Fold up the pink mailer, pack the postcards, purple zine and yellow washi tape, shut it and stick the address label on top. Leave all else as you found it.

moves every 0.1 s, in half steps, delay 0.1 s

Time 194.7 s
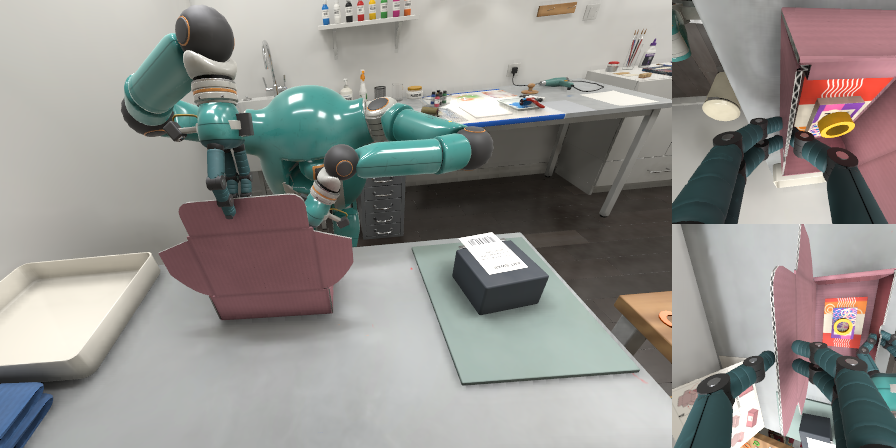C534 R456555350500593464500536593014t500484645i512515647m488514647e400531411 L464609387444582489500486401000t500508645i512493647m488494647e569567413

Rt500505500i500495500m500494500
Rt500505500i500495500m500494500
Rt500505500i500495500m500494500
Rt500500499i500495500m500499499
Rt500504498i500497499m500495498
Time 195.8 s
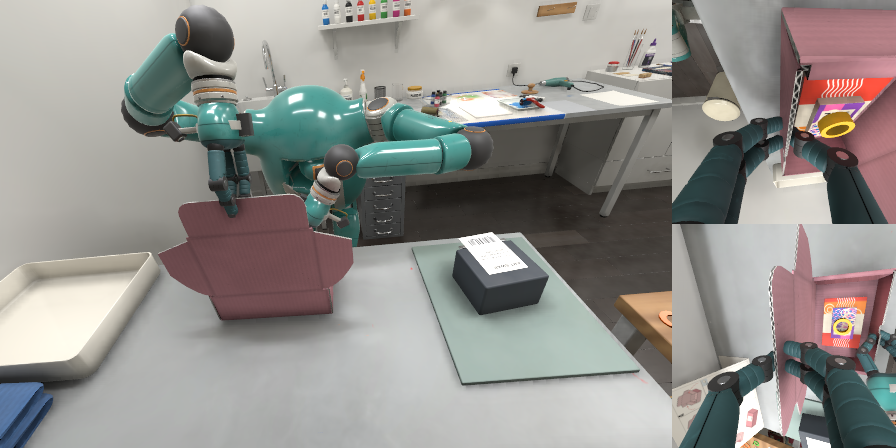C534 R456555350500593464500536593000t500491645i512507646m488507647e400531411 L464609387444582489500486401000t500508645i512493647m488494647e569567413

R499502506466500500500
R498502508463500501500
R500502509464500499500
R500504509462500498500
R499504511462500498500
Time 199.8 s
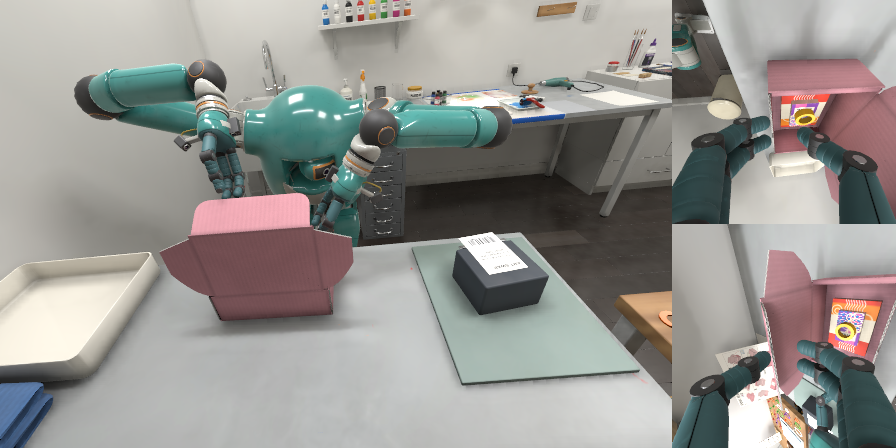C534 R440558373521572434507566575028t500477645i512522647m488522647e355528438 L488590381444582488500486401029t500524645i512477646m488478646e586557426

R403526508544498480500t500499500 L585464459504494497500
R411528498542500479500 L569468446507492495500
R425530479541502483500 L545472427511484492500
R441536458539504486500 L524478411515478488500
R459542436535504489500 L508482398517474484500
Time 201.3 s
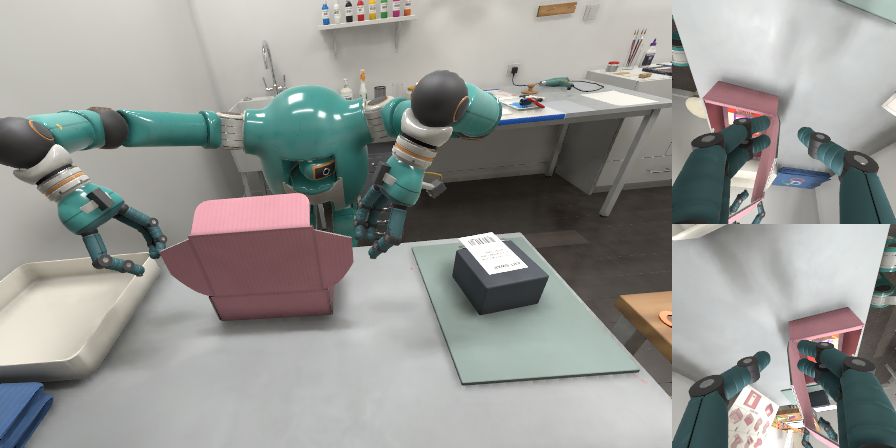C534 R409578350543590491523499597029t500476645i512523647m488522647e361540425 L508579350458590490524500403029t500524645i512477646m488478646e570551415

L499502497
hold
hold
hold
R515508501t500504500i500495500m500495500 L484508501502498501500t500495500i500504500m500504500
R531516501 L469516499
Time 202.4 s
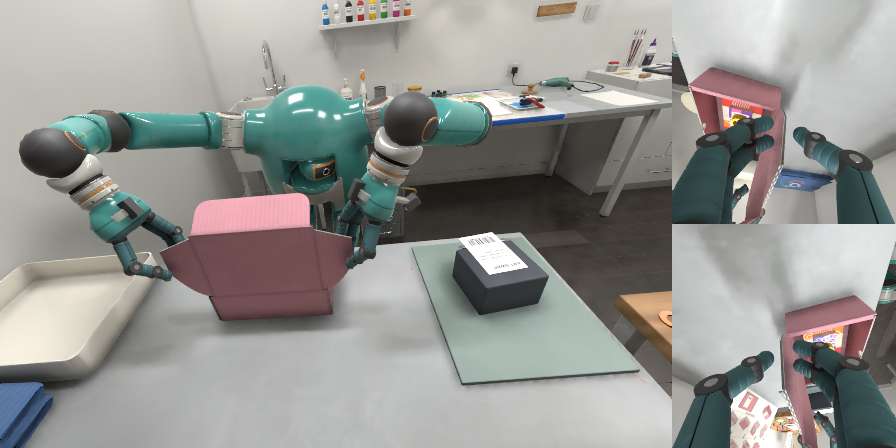C534 R420583350542590491523499597018t500482645i512517646m488517646e364541423 L497584349458590490527502404019t500518645i512481646m488482646e565553412

Rt500499501i500501500m500501500 Lt500493498i500505499m500505499
Lt500491497i500507498m500507498
Rt500502501i500497501m500497501 Lt500503502i500499501m500499501
Rt500504500 Lt500501501i500501500m500501500
Rt500505500 Lt500497499i500503499m500504499
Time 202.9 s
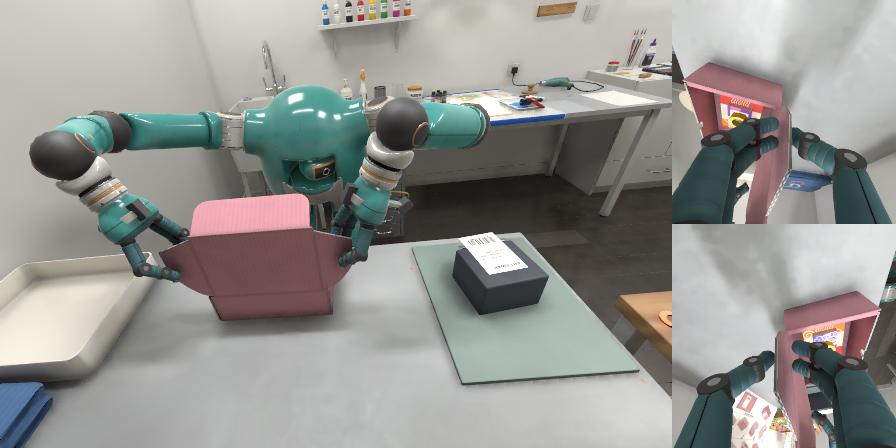C534 R422584350543590491523499597016t500483645i512516647m488515647e365541422 L495585349458590490527502404010t500513644i512486645m488486645e564554412

Rt500505500i500494500m500494500 Lt500491497i500507498m500507498
Rt500505500i500494499m500494499 Lt500501501i500500501m500500501
Rt500505500i500494499m500494499 Lt500506503i500500502m500496502
Rt500503500i500494500m500494500 Li500500502
Rt500501500i500498500m500499500 Li500502501
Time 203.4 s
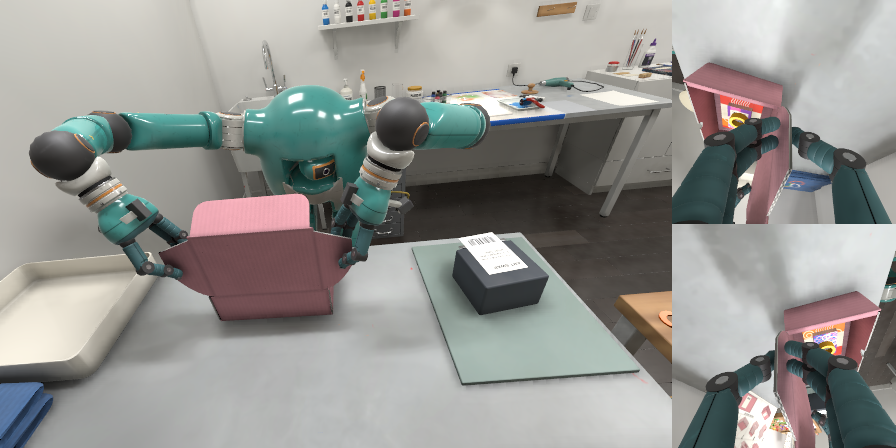C534 R422584350543590491523499597003t500489646i512508646m488509647e364541422 L495585349458590490527502404009t500513645i512488646m488486646e564554412

Rt500504498i500498499m500496498 Li500504500
R500502500t500509496i500496497m500493496 Li500504500
Rt500512494i500494496m500490495 Li500504500
Li500504500
Rt500511495i500494498m500490496 Lt500499500i500499500m500501500
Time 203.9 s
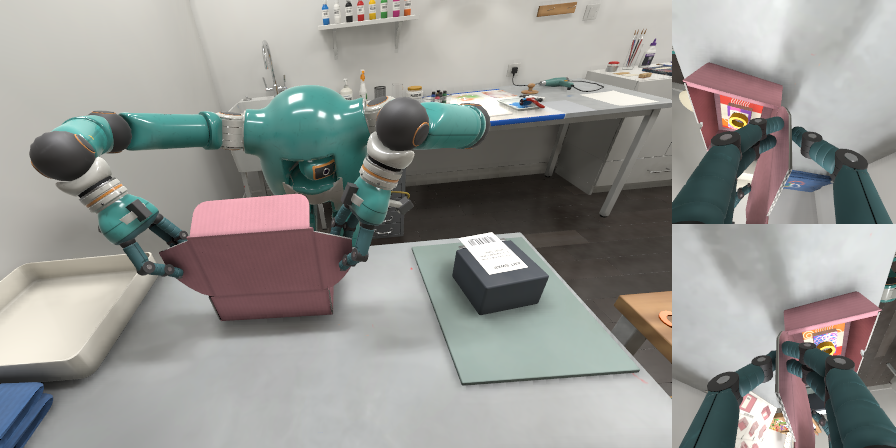C534 R422584350543590491523499597000t500491645i512505645m488509647e364541422 L495585349458590490527502404010t500516646i512492646m488484647e564554412

Lt500494498i500503499m500505499
Lt500490496i500506497m500508497
Lt500488495i500508496m500510496
Li500507497
Lm500506498
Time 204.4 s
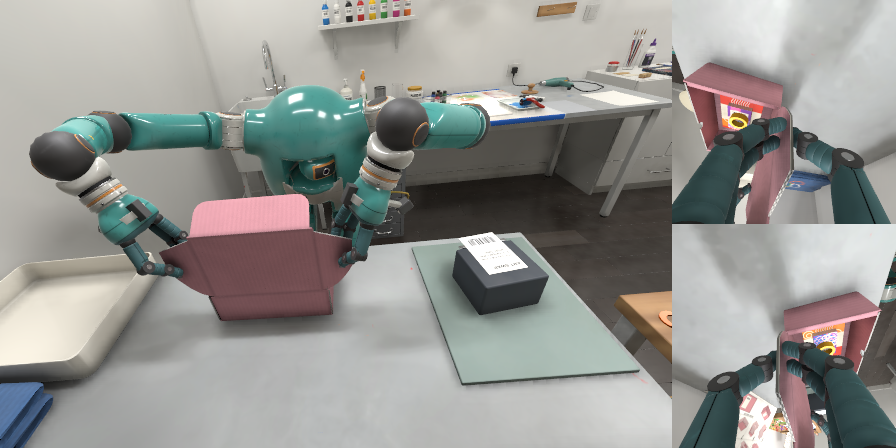C534 R422584350543590491523499597000t500491645i512505646m488509647e364541422 L495585349458590490527502404000t500509643i512495645m488490645e564554412

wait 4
L500498500
hold
hold
hold
R499500502507514499500 L501498503508486502500
R501500503513530498500 L501498503514472503500
R501500503513536498500 L501498503514466503500
R498500504513534498500m500489495 L500500504513466505500e511490506
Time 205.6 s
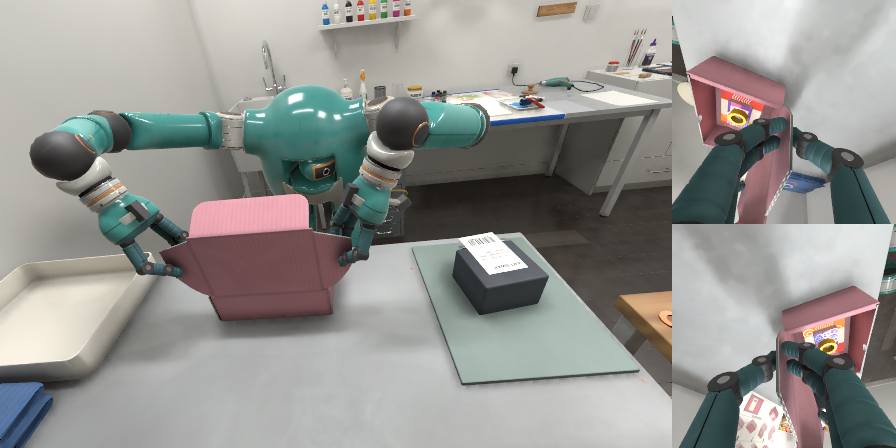C534 R422584350543590490536493593000t500491645i512504645m488509647e364541423 L495585350458590490540509409000t500509643i512496645m488489646e565553412

R500500504515534497500 L500500504513466505500
R499500506515536497500 L502500505513466505500
R499502506514536496500i500496498m500486494 L501502507513466505500m500509497
R500502509511536497500 L500500509513464505500
R501502512511536497500t500510496m500486495 L498500512512464504500
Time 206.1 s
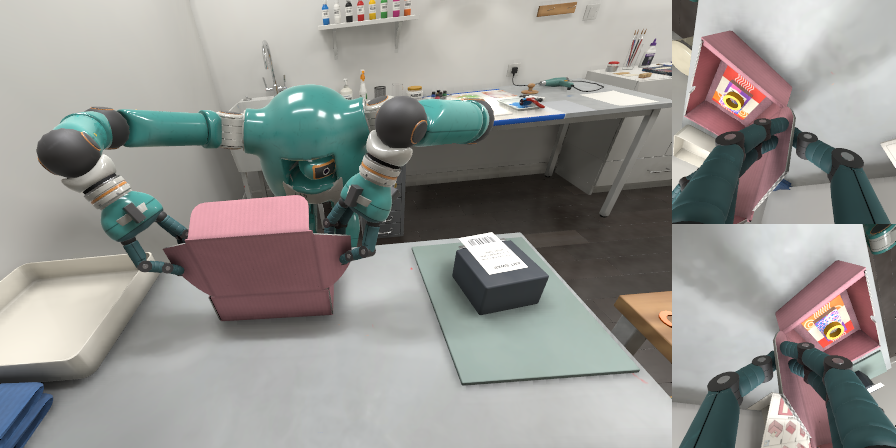C534 R423584352543590488563480575000t500491645i512503645m488511647e362539425 L495585351457590487566521428000t500509643i512497645m488487646e567552414

R502502514512536495500e486490518 L494502515509466505500
R504504518507534495500e483484525 L492502520506468505500i500503499m500511495
R509504523505532496500i500497499m500484494e480488526 L485502524502470505500
R515504524500528496500 L481502524499476506500
R520504522498522495500m500483493 L478502520497480505500
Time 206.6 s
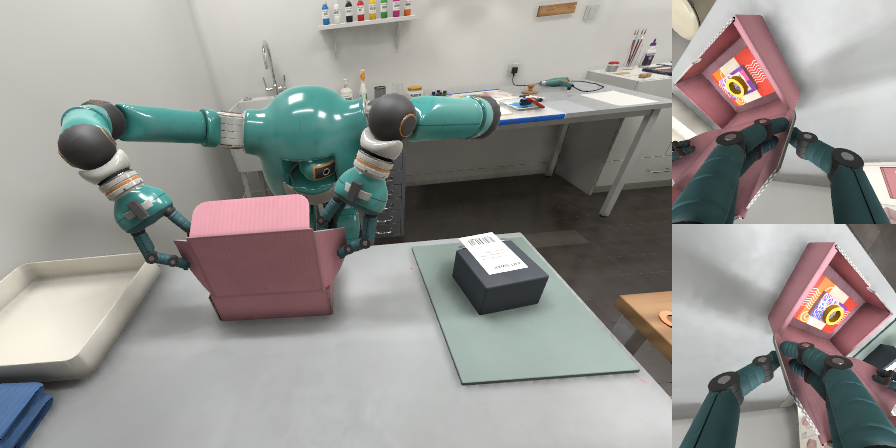C534 R424584356542589481580473553000t500491645i512504645m488512648e359536429 L493585356458588480582528450000t500509643i512497645m488488646e571551416

R526504520496516495500 L473502517494484503500
R527502517493514496500i500495498m500487494 L468500513491488504500i500504498m500507498
R530502511491510495500 L469502508491492504500i500506497m500504498
R532504508488506496500i500492496m500491495 L469502507490496502500
R526508511485502499500i500489495m500493496 L476508512484498501500i500510496m500501500
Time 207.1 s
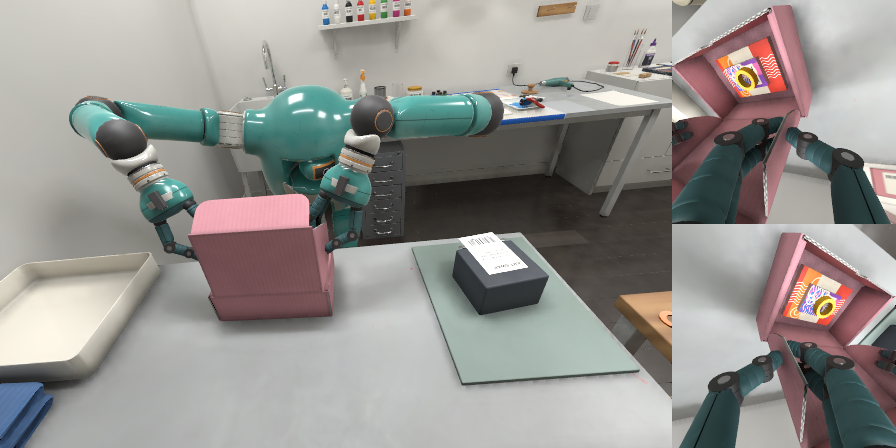C534 R430584360542586470587472541000t500491645i512508647m488506646e355535433 L487586360458585469587528460000t500510643i512494646m488493644e573550417

R519514515479500498500i500487494m500495497 L483514516477500501500i500512495m500499501
R513518518471498499500 L490518519472502501500t500493498i500512495m500502500
R509522523469496499500i500487494m500496498 L493522521469504499500
R507524522467494498500 L495524522466504500500e525508517
R508524520465494498500 L496526520467504503500
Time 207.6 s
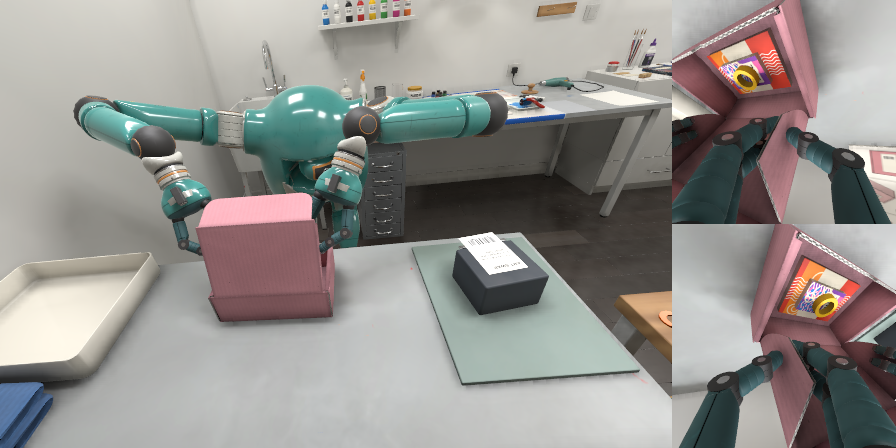C534 R433587364542577452588480544000t500491645i512511648m488504645e350536439 L484589364458576450588519456000t500510644i512491648m488495644e577551420

R506524519465494498500 L496526516468504501500i500513493
R507526517468494497500 L495526513470506502500
R506526514472494497500t500509496i500485492m500497498 L496528512472506501500
R505526512475494496500 L496528512477506501500e509552505
R503526511479494498500 L499526511481504501500e511556506
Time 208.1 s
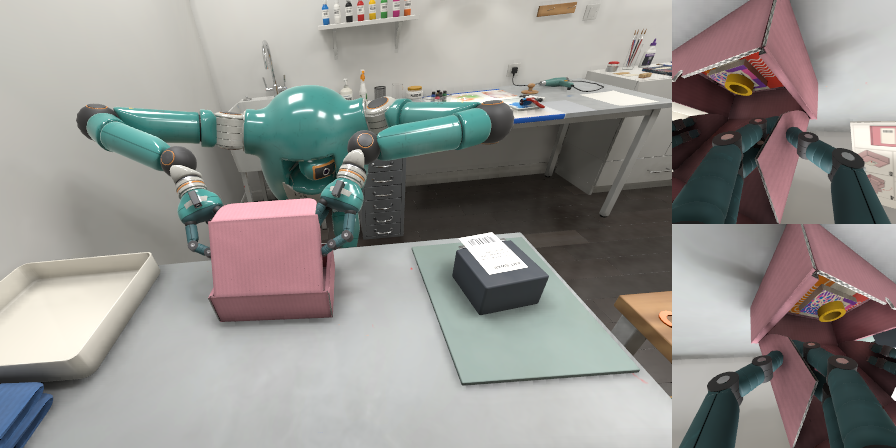C534 R433594369545557431586493550000t500491645i512511648m488505645e343543446 L484595368455556430586507450000t500510644i512491647m488495644e584561424

R502522510485494499500 L501524507487504500500e508546506
R496518507e492518507 L504518505e511528508
R494510503502496501500i500484492m500496499e494512508 L507510504502502501500e511514510
R496508503 L505508503504502500500
hold
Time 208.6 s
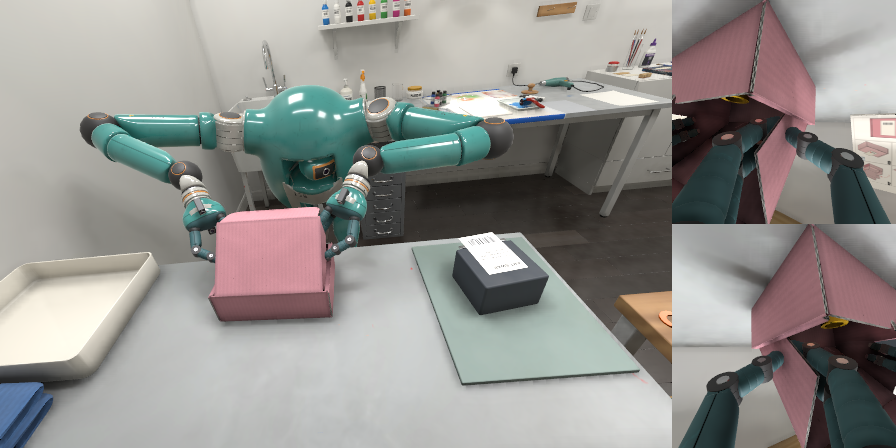C534 R432597371547551428585496553000t500492644i512510647m488506645e341547448 L485599370454550427586504448000t500509643i512492647m488494644e586568426

Rt500507498i500486493 Lt500495498i500514493m500503498
hold
R500500500500500500500
Ri500484492
hold
hold
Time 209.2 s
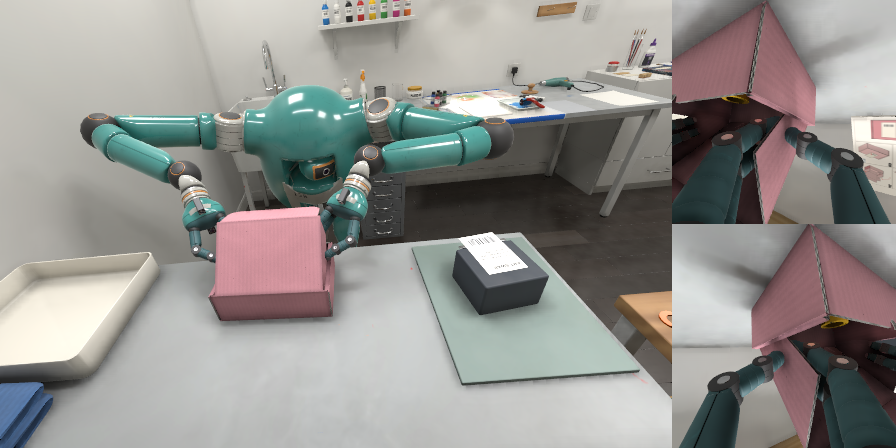C534 R432597371547550428585496553000t500492644i512510648m488506646e341548448 L485599370453551428585505448000t500509643i512491647m488494644e586568426

Rt500506498i500486493
R500502500t500502499i500494497m500498499
R498504499502498501500t500499500i500501500m500501500 Lt500496499i500515492m500503499
Rt500498500i500502500m500502500
Rt500497500i500503500m500503500
R500504500502500501500t500495500i500503499m500504499
R500502500t500492501i500505499m500507500
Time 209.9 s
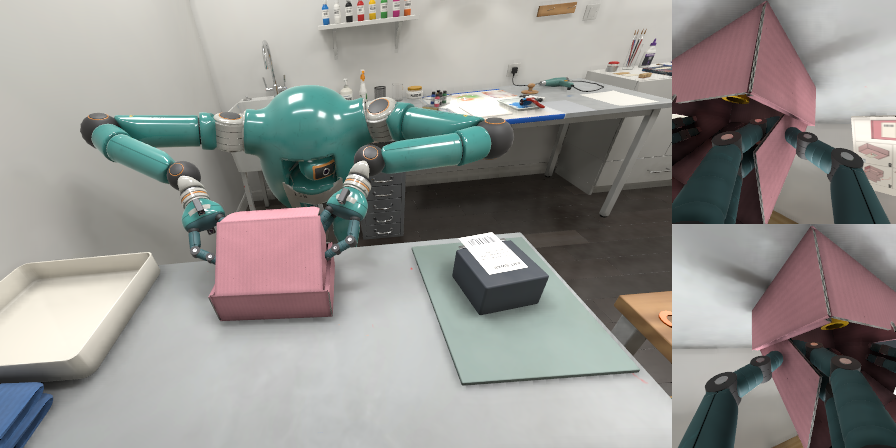C534 R431598371548551429585496553006t500489644i512514648m488509646e341548448 L485599370453551428585505448000t500509643i512492647m488494644e586568426

Rt500495501i500503499
Rt500497501
Rt500499501i500499500
hold
Rt500499500i500499500
Re497508501
hold
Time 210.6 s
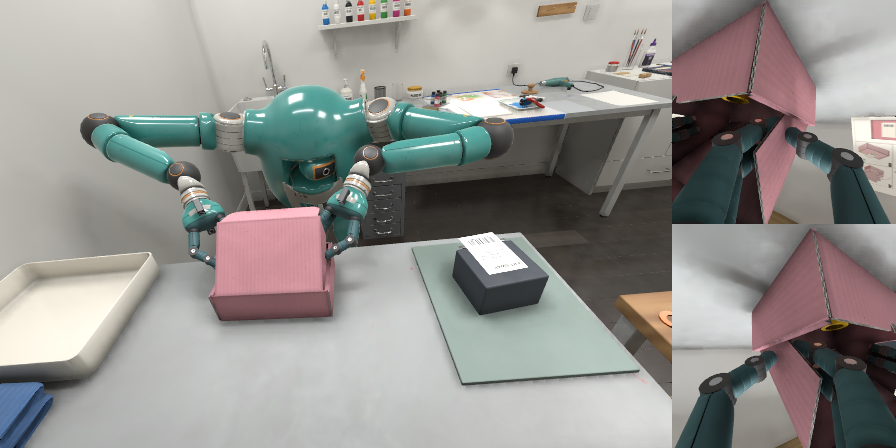C534 R431598371547552429585496553015t500483646i512516647m488515646e341547448 L485599370453551428585505448000t500509643i512492647m488494644e586568426

R499500502t500499500i500501500m500502500
R499498520506496497500t500499500 Lt500496499i500516491
R498498542516490490500t500498500i500503500m500503500
R495498556522486489500t500490500i500510500m500510500
R494496563525484491500t500485500i500515500m500515500
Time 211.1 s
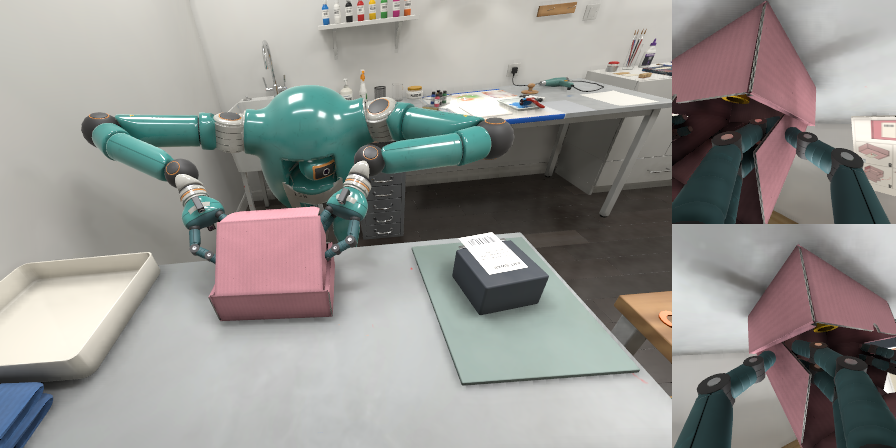C534 R431598377553555435582488557019t500482645i512518647m488518646e338547455 L485599370453551428585505448000t500509644i512492647m488494644e586568426

R485492551524486497500
R469484529522490505500
R460482515520492508500
R463478514519492510500
R485450515514492507500
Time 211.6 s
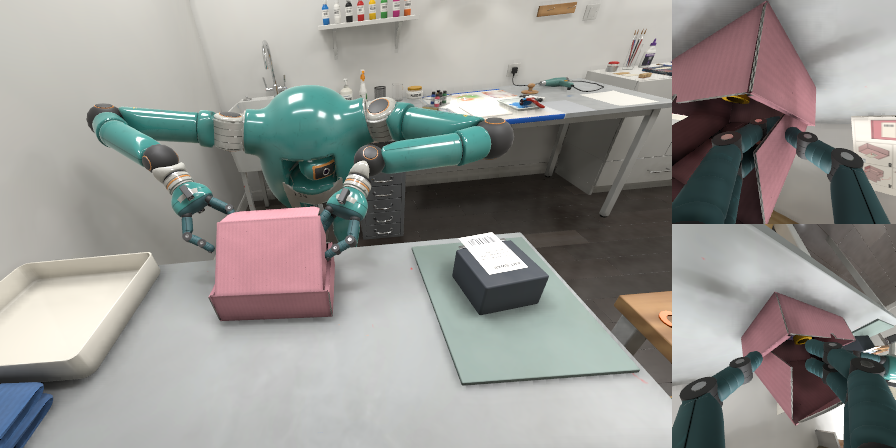C534 R425595387558565451576477560047t500467645i512531647m488532646e336544464 L485599370453551428585505448000t500509644i512492647m488494644e586568426

R514420512509494505500
R532410508504496505500
R542414506502494505500
R545430496503484511500
R545452487504472518500
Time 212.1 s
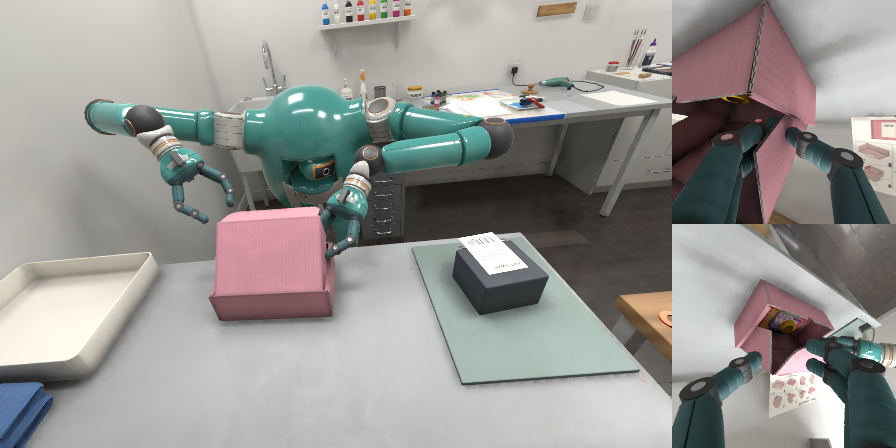C534 R430573390556573461573478564048t500467645i512532647m488532646e339539457 L485599370453551428585505448000t500509644i512492647m488494644e586568426

R545474479505460525500e552470414
R545490474507452531500e567468406
R546498472507450533500
R545502470509448534500
R547500470507448533500
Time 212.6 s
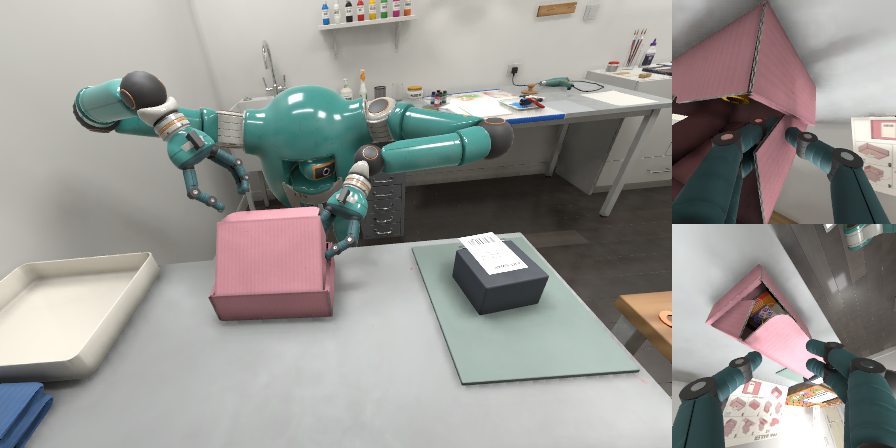C534 R442569384545589487546489588048t500467645i512532647m488532646e358532432 L485599370453551428585505448000t500509644i512492647m488494644e586568426

R547500470506448535500
R546500472506448535500
R545502474507450533500
R530502482505468521500
hold
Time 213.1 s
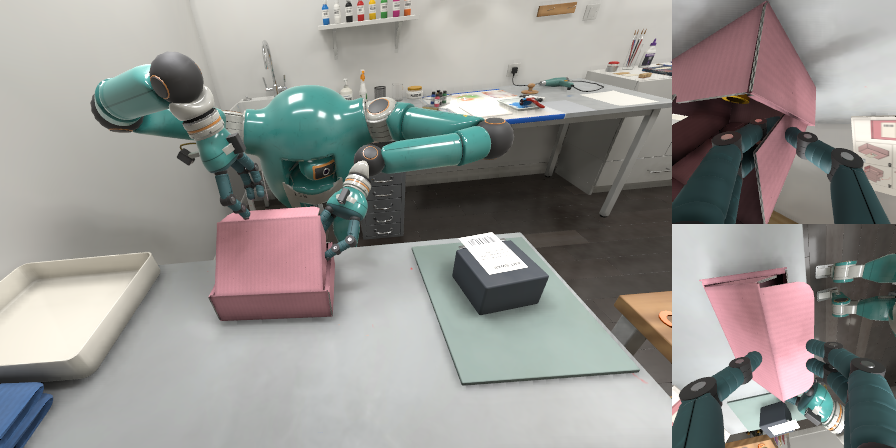C534 R454569378515598510503490599048t500467645i512532647m488532646e387529415 L485599370453551428585505448000t500509643i512492647m488494644e586568426

R498500499
hold
hold
R500510500
R499522502
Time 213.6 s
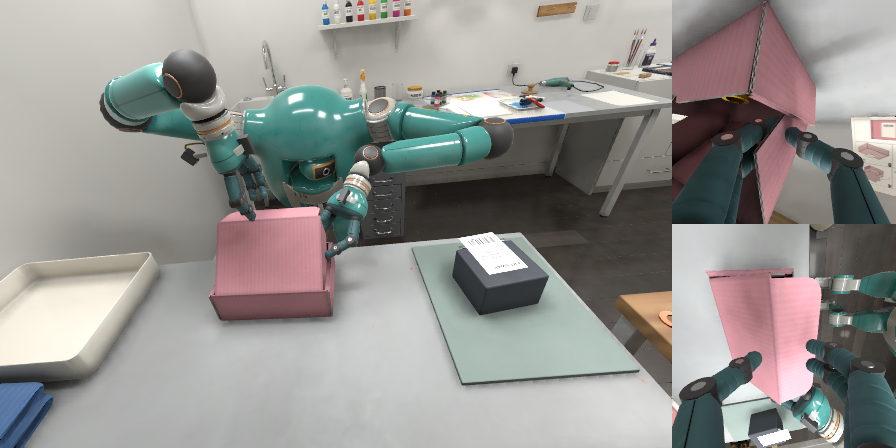C534 R454569377514598510502490599048t500467645i512532647m488532646e387529415 L485599370453551428585505448000t500509644i512492647m488494644e586568426

R499528502
R502528501e496504500
R502530501500502500500
R502528501 Lt500497500i500513494m500502500
R500518500 Lt500499500i500505498m500501500
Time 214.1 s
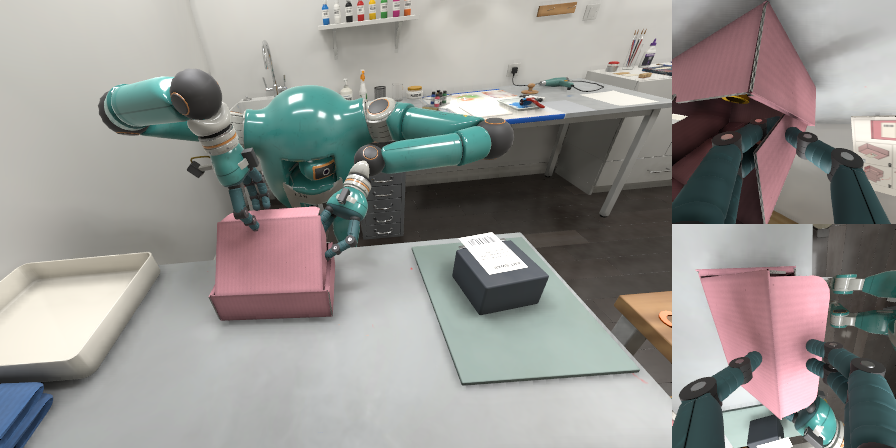C534 R454576378514598510502490599048t500467645i512532647m488532646e385531415 L485599370453551428585505448000t500509644i512492647m488494644e586568426

L504504497t500501500i500499500m500499500e499510502
Lt500502500i500498500m500498500e499516502
L504504497t500504500i500497499m500497500
Lt500504500i500498499m500497500e504510502
L504500502e503516504
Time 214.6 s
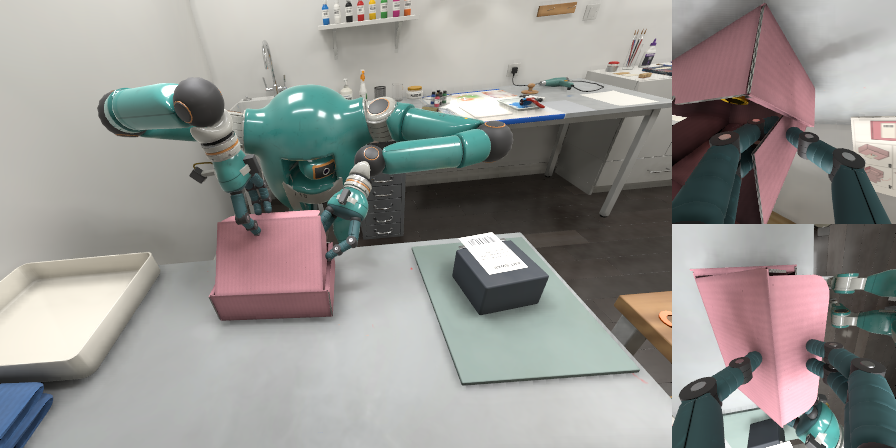C534 R454578378515598510503490599048t500467645i512532647m488532646e385532415 L486599370453551428585504448005t500512644i512488647m488491645e587570427

L506498519507508504500t500503501i500494500m500495501e519510519
Ri500500499 L505498541513518509500t500500502i500501499m500499502e533498536
L506496557519522510500t500499502m500501502e539482543
L509494561525522509500t500497501i500501500e538464545
L531488548530518500500t500499500i500502500m500501500e533438549
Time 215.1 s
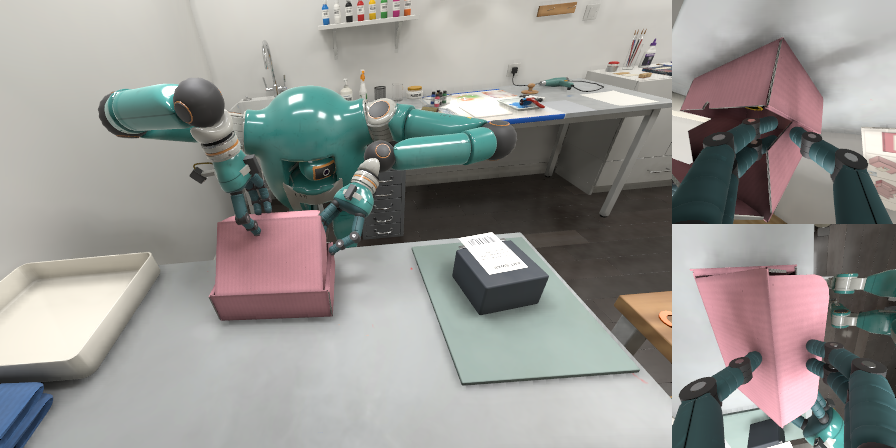C534 R454578378515598510503490599048t500467645i512532646m488532646e385532415 L487599380442556441578516439009t500514646i512486647m488488647e594568435

L558480528531514489500t500498500m500501500
Ri500500501 L567474492524510488500t500497499i500502499m500502499
L563474456515506492500t500493497i500504498m500505498
L549478428514502496500t500499500i500501500m500501500
L534484414515496497500t500498499i500503499m500502499
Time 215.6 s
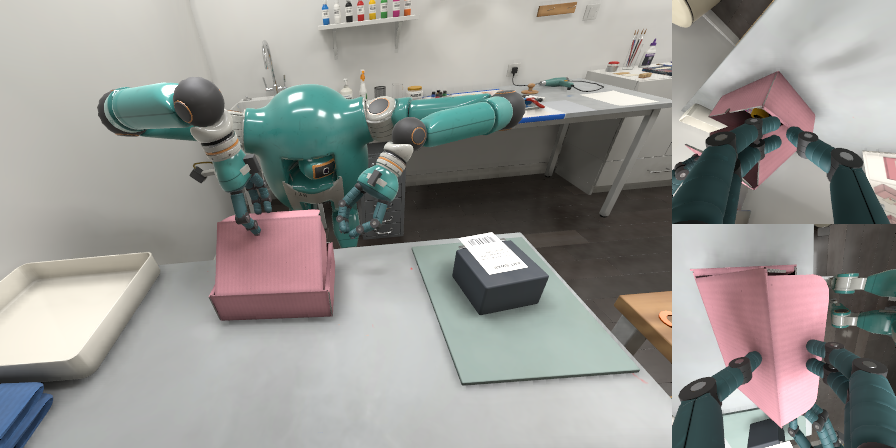C534 R454578378515598510503490599048t500467645i512532647m488532646e385531415 L502593379442571460573524436001t500509644i512489646m488492646e598557443

L512496405522490496500t500496499i500504499m500503499
L489506400532484494500t500502501i500501501m500498501
L476514399539482494500
L470516403539480494500
L469516412537480494500
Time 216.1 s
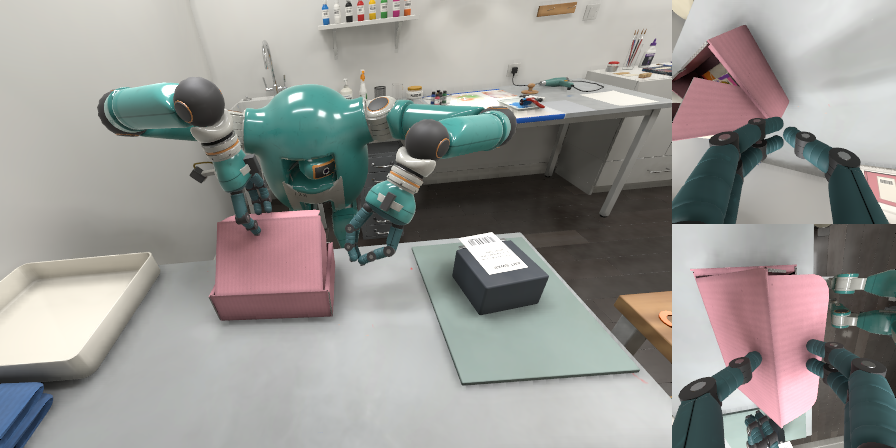C534 R454578378514598510503490599048t500467645i512532647m488532646e385531415 L503594355448581473580535451001t500509645i512491646m488492646e584561424

L470514423532482494500
L470516432529484493500
L455520443525486495500
L437526456520488497500
Ri500499499 L421532479511492497500
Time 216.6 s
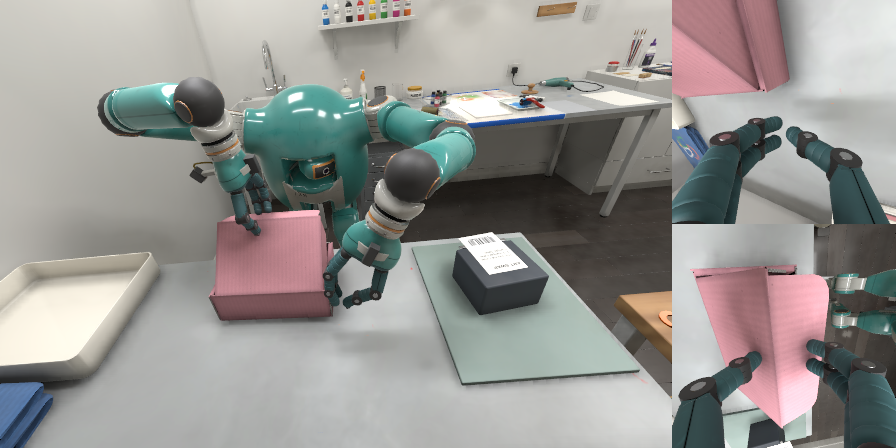C534 R454578378514598510503490599048t500467645i512532647m488532646e385531415 L493599336454589493587543476003t500511645i512490647m488490647e552560406

L411534498504496497500
L408536508501496498500
L407534510
L438522506
L478508502
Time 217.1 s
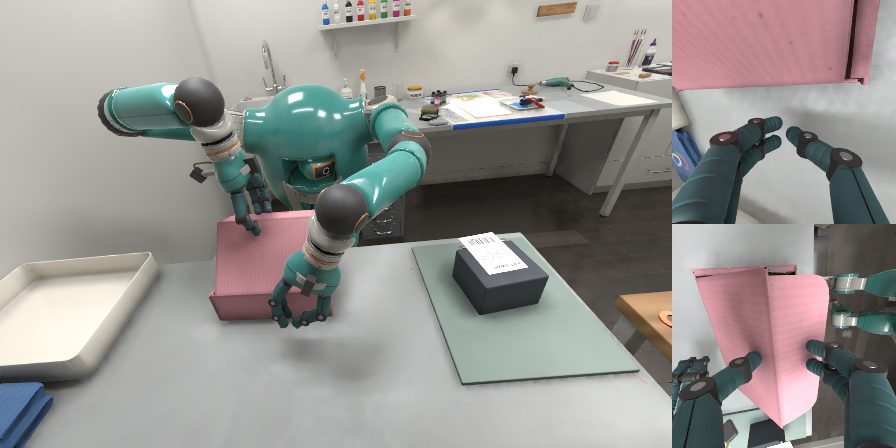C534 R454578378514598510503490599048t500467645i512532646m488532646e385531415 L469608336456590497589543482003t500511645i512490647m488490647e531563403

hold
Rt500500501i500500501
L501500503
R499504502493500501500t500504499i500498500m500497499 L502502510
R503506504487500500500t500505499i500497500m500496500 L504502518
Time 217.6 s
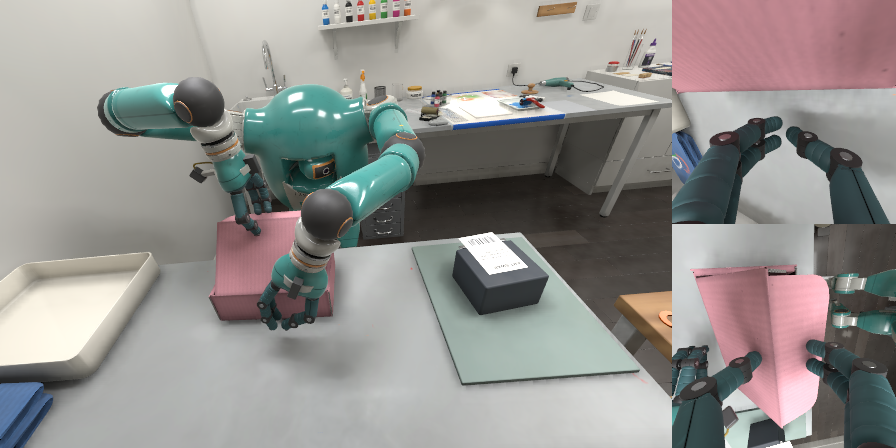C534 R454578378515598510503490599048t500467646i512532647m488532646e385531415 L466609336456590496589543482003t500511645i512490647m488490647e530564403

R503506504484500501500t500504499m500497500 L503502524
R503506504484500501500t500504499i500496499m500497500 L503502524500502500500
R502508505479500500500 L501502516
R501512507473500499500t500505499i500496499m500497499
R501516507470500500500i500496500
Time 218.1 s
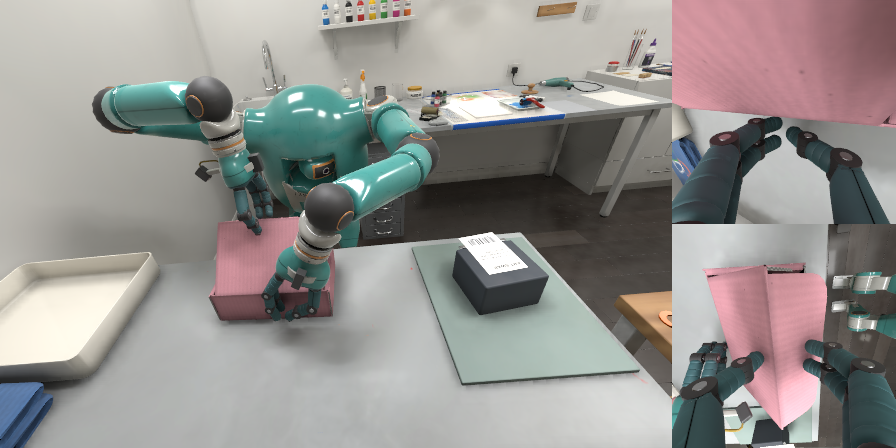C534 R454580378514599494503506600043t500470645i512530646m488528646e381530417 L467609341456590496589543481003t500511645i512490647m488490647e537565403

R501516507470500500500t500505500i500496500m500498500
R501516507470500500500
R502516505470500500500m500499500
R500516504470500500500t500504499i500495499m500498500
R500516504470500500500
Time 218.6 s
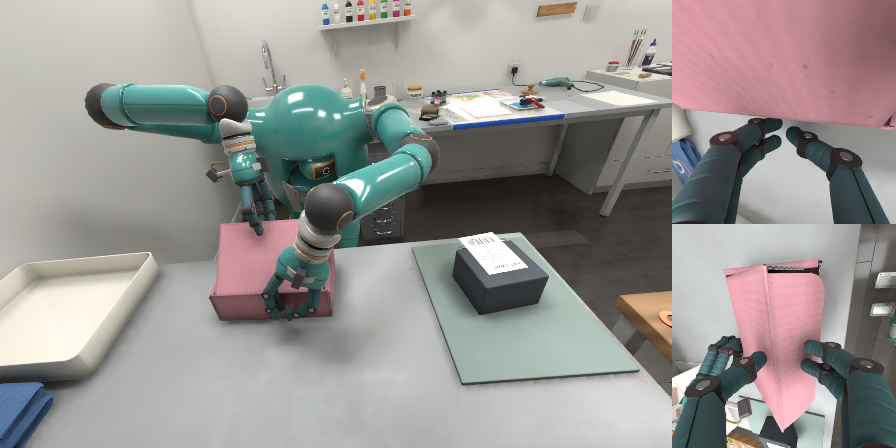C534 R455584380513593467503533594038t500473645i512529646m488526646e375528421 L467609342456590496588543481003t500511645i512490647m488490647e537565403

R500516504470500500500
R500518504470500500500i500496500
R500518504472500501500e502500501
R501518503472500501500e506502497
R500520504472500501500e509508491
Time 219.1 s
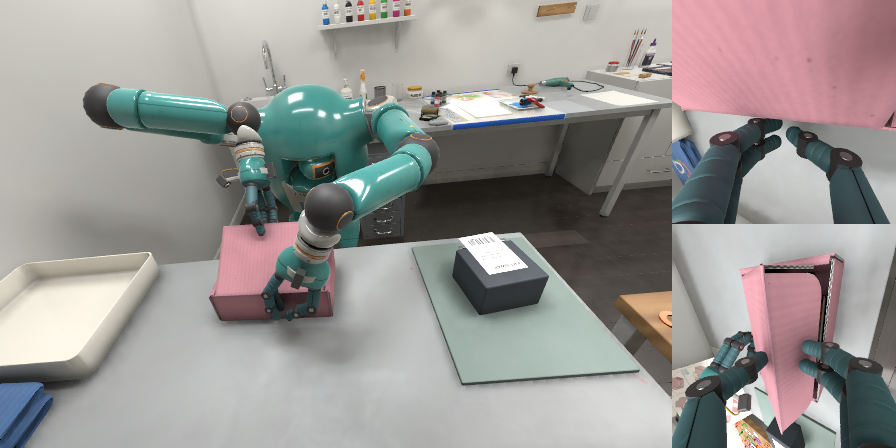C534 R455587381512581442503558582034t500474645i512527646m488524646e374528422 L467609342456590496588543481003t500511645i512490647m488490647e537565403

R499522506475498500500
R501522507484500501500
R501520507491500500500
R501518507497500501500
R501516507502500501500
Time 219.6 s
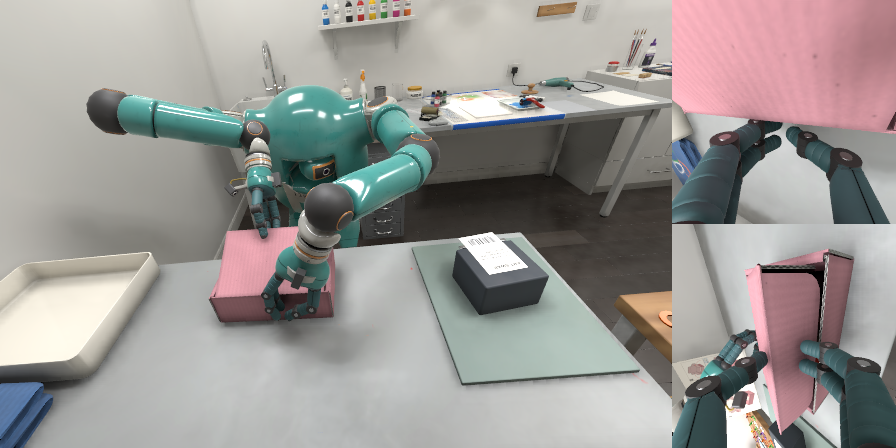C534 R455592383512569428502572570034t500474645i512526646m488524646e376531419 L467609342456590496588543481003t500511645i512490647m488490647e537565403

R501510507509500500500t500501500i500499500m500501500
R500504509516500499500t500498500i500503500m500504500 L502500501
R500500509521500500500t500495501i500506501m500507501
R500500509522500500500e494490508
R500500509522500500500t500498500e494490508
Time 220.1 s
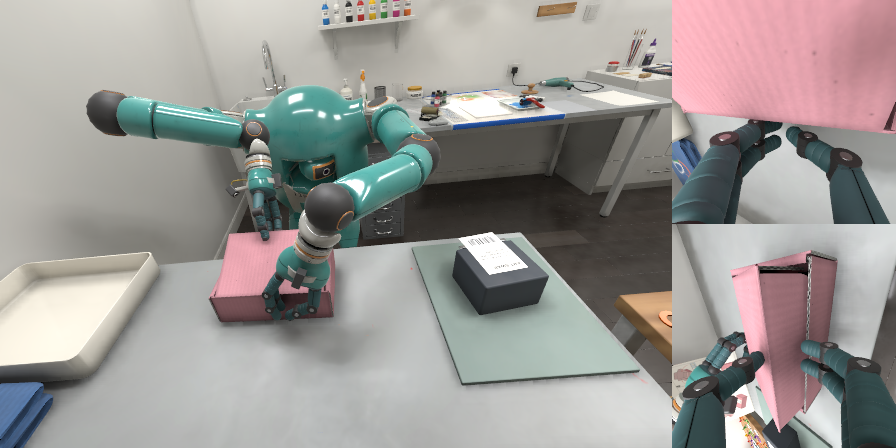C534 R455594385512577437502563578043t500468646i512529646m488528646e375530420 L467609342456590496588543481003t500511645i512490647m488490647e538565403

R501500507521500500500e492492507
R501506507517500498500
R500510509512500499500t500504500
R500518509507500499500
R501522507t500506499
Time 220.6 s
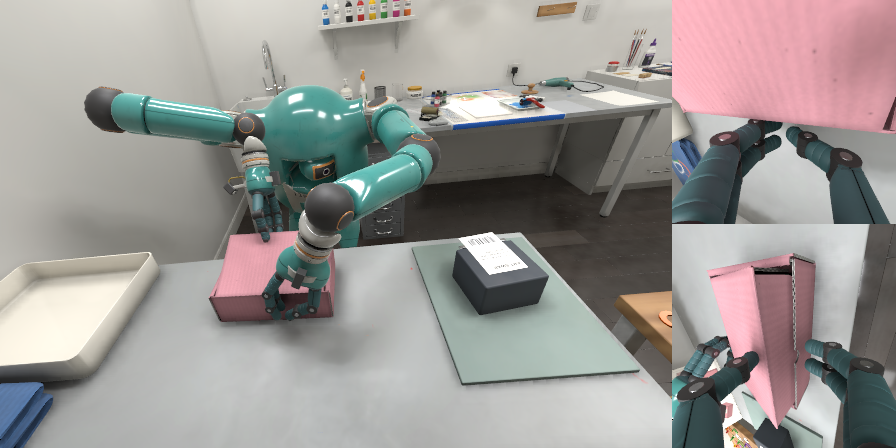C534 R455595387513585449503551586050t500464646i512531647m488531647e374530421 L467609342456590496588543481003t500511645i512490647m488490647e538565403

R499524506502500501500
R500524504t500506499
R500524504
R500522504
R501520503t500505499
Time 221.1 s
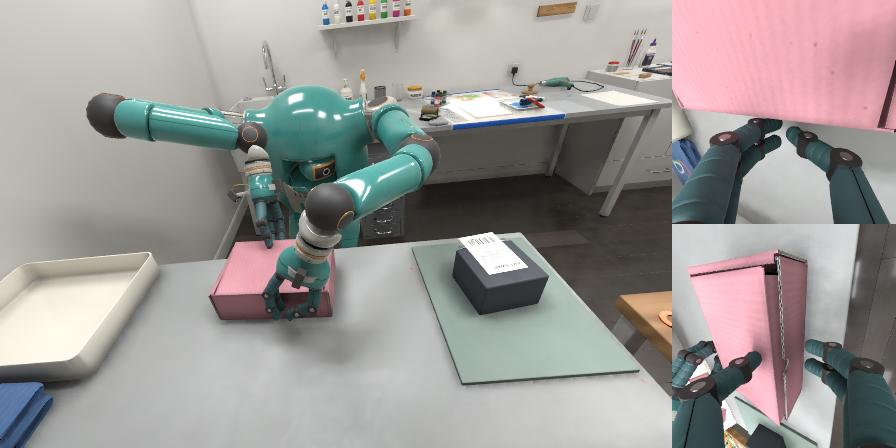C534 R455602389512586450503550587047t500467645i512531647m488531647e375533418 L467609342456590496588543481003t500511645i512490647m488490647e538565403

R501520503
R499514502
R499506502
hold
hold
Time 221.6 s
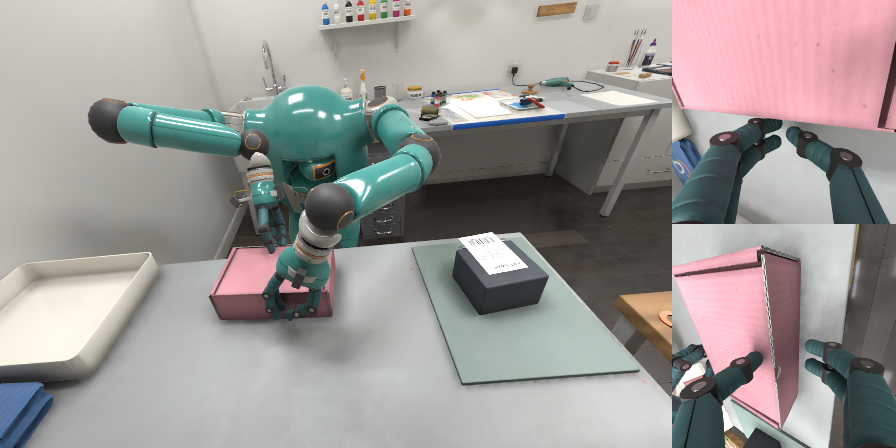C534 R455605389512586450503550587045t500468645i512531647m488531647e375535417 L467609342456590496588543481003t500511645i512490647m488490647e538565403

R499468502500498500500t500502500i500502500m500502500e495478513 L527464496t500503500i500497500m500497500
R496436503500496500500t500505500i500495500m500496500e489462526 L554430497498504495500t500511500i500489500m500489500
R489432494501486503500t500504501m500495500 L569422511492512480500t500511500m500489500
R476450485503474506500t500504501 L574440527488520467500i500491500
R465466472504460509500t500503500i500495500m500495500 L580452537486528459500
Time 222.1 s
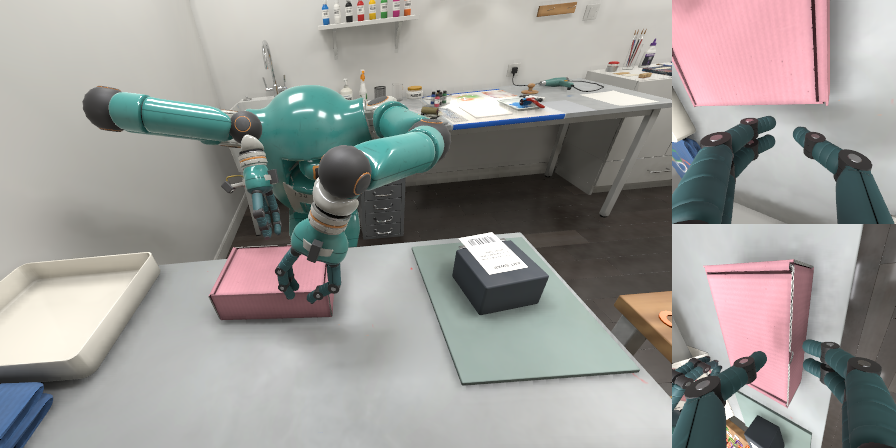C534 R452593388516587452492549587036t500473646i512527647m488527647e369529424 L481595344468595495591529472023t500521645i512481647m488480647e544555405

R459476463505450512500i500497499m500498499 L583456544484532453500e543444522
R454480458506446514500t500507498i500494499m500495499 L584458546483532450500e545442526
R453482460504444514500t500501500i500499500m500499500 L584460546482532452500e547454527
R453482460504444514500t500504499i500497499m500497500 L586466547483532455500e552466530
R453482460504444514500t500498501i500501501m500500501 L586468547481532458500e560470536
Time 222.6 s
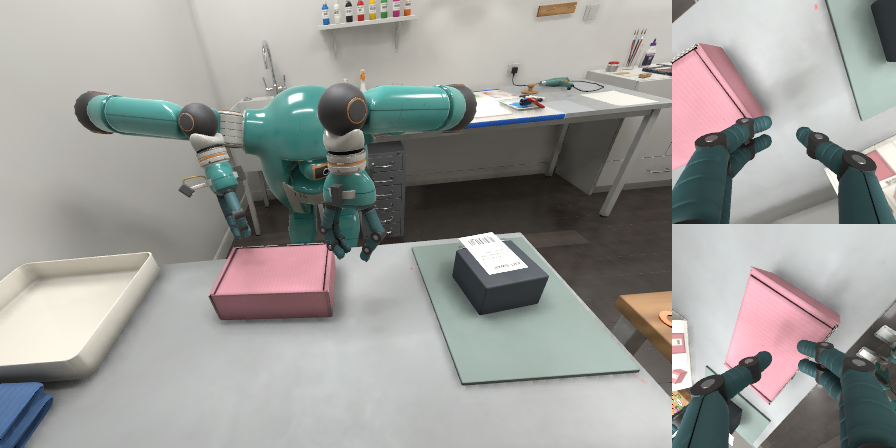C534 R441587379525590465450543576028t500478645i512522646m488523646e360532430 L503584354504598483583487446026t500522645i512479647m488479647e555544410

R455480461504444514500i500501500 L588474548481532463500e569472545
R455482461504444514500 L588480551479530466500
R456482459504444514500 L590486552479532471500
R460484461504448514500t500499500 L592494553479534475500
R474490477503466508500 L595500552477534479500
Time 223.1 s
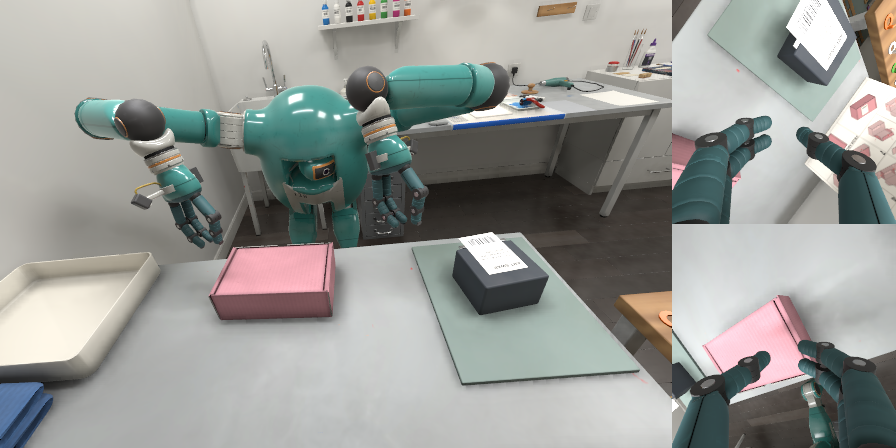C534 R428582367526595484413530538030t500476645i512523646m488523647e359536429 L531578369526586456551449431026t500522645i512479647m488479647e582538428

R492496494 L595504552477534483500
L594506554478534486500
L594508554477534488500
L591512550479532489500
L584520542481530490500
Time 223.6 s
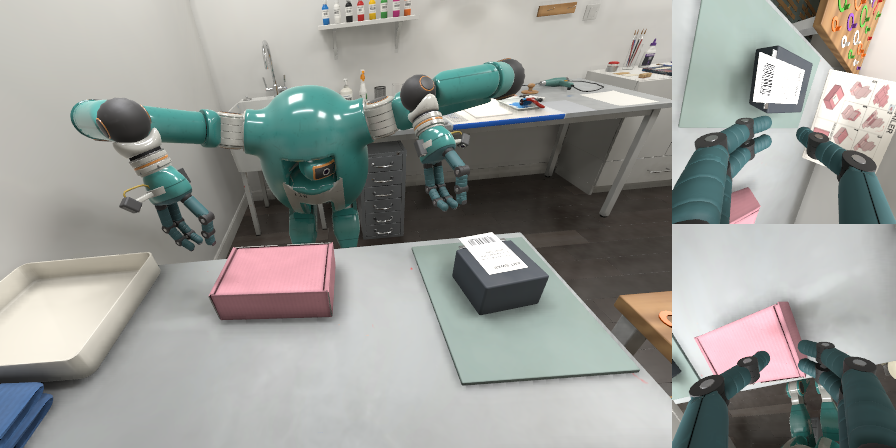C534 R427581367526596486410529533030t500476645i512523646m488523647e360536428 L554579381519571432523430433026t500522645i512479647m488479647e602542458

L559544513486520493500
L532564485493510496500
L515548481
hold
hold
